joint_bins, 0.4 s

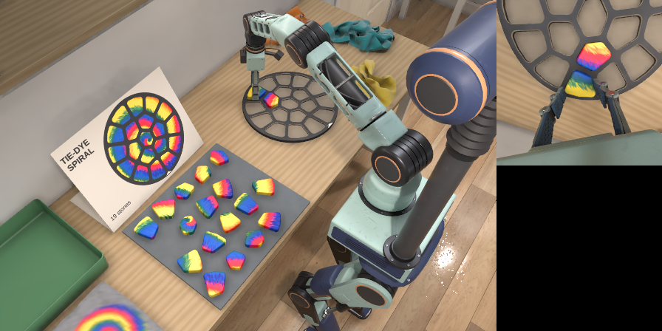R joints 11 66 -21 58 21 59 109, 641 -236 39, 0 -1 -100, -64 77 -1, 64. Torso joints 375. Base. Camera -95 760 1224, 36 -47 -80, -79 -61 0

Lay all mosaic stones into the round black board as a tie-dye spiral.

128 129 128 128 128 127 128 132 128 128 128 128
